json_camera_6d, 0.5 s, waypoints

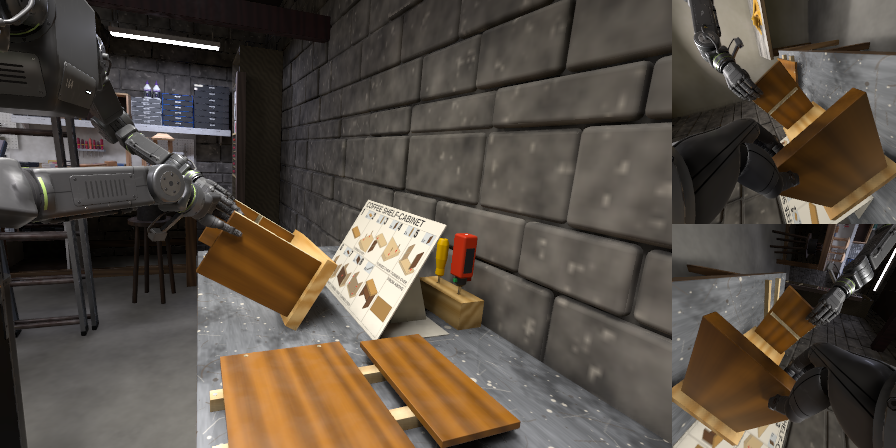R -214 15 795, 76 51 39, -34 -20 92, 10, tips 13 25 104, 18 47 106, 4 48 105, -11 48 102, -22 48 92. L -303 -39 1051, 77 52 37, -32 -19 93, 10, tips 12 -25 104, 17 -48 106, 3 -48 105, -11 -49 102, -22 -49 91. Base. Camera 406, 5 -98 -19
{"right": {"position": [-0.214, 0.015, 0.795], "rotation": [-0.549, 0.836, -0.025, -0.342, -0.197, 0.919], "gripper": 0.010, "thumb": [0.013, 0.025, 0.104], "index": [0.018, 0.047, 0.106], "middle": [0.004, 0.048, 0.105], "ring": [-0.011, 0.048, 0.102], "little": [-0.022, 0.048, 0.092]}, "left": {"position": [-0.303, -0.039, 1.051], "rotation": [-0.549, 0.836, -0.019, -0.316, -0.187, 0.930], "gripper": 0.010, "thumb": [0.012, -0.025, 0.104], "index": [0.017, -0.048, 0.106], "middle": [0.003, -0.048, 0.105], "ring": [-0.011, -0.049, 0.102], "little": [-0.022, -0.049, 0.091]}, "base": [0.000, 0.000, 0.000]}

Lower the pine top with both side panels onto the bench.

{"right": {"position": [-0.268, 0.070, 0.784], "rotation": [-0.257, 0.960, 0.108, -0.332, -0.193, 0.923], "gripper": 0.000, "thumb": [0.017, 0.058, 0.088], "index": [0.016, 0.027, 0.096], "middle": [0.004, 0.042, 0.103], "ring": [-0.010, 0.043, 0.100], "little": [-0.022, 0.046, 0.091]}, "left": {"position": [-0.361, 0.015, 1.045], "rotation": [-0.263, 0.959, 0.105, -0.331, -0.192, 0.924], "gripper": 0.000, "thumb": [0.017, -0.058, 0.089], "index": [0.017, -0.031, 0.098], "middle": [0.004, -0.039, 0.101], "ring": [-0.010, -0.046, 0.101], "little": [-0.022, -0.051, 0.091]}, "base": [0.000, 0.000, 0.000]}
